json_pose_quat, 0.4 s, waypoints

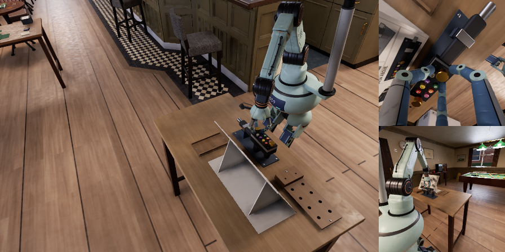R 425 243 135, 0 -1 -100, -100 -9 0, 34, tips 0 -25 147, 22 12 147, -21 12 147. Base. Camera 1092 913 1003, -30 -68 -67, -88 47 -8
{"arm": {"position": [0.425, 0.243, 0.135], "rotation": [0.001, 0.737, -0.676, 0.003], "gripper": 0.034, "thumb": [0.000, -0.025, 0.147], "index": [0.022, 0.012, 0.147], "middle": [-0.021, 0.012, 0.147]}, "base": [0.000, 0.000, 0.000]}

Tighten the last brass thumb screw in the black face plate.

{"arm": {"position": [0.423, 0.243, 0.135], "rotation": [0.000, 0.812, -0.584, 0.003]}}
